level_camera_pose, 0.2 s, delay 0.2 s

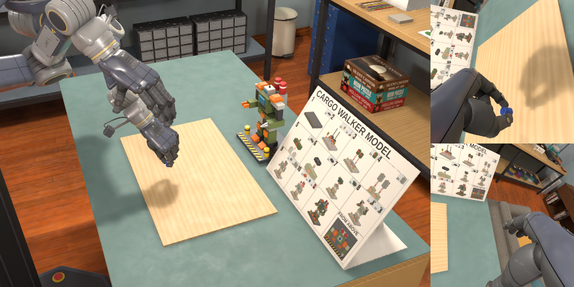R -150 503 809, 0 100 0, 97 0 -25, 96, tips 15 -12 123, 21 106 124, 4 106 125, -13 107 122, -28 104 102. L -149 853 1090, 16 97 20, -78 0 63, 1, tips 15 -35 124, 17 -59 126, 6 -43 69, -10 -40 60, -21 -40 55. Base. Camera 914, 0 59 81, 100 1 0
R462626452500600500597500475096t500500500i500500500m500500500r500500500l500500500 L463713523516597520422500563001t500500500i500500500m500500500r500500500l500500500 B500500500

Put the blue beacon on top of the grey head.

L478698531517597519424500565000t502485495i502513495m500500496r500499496l500499497
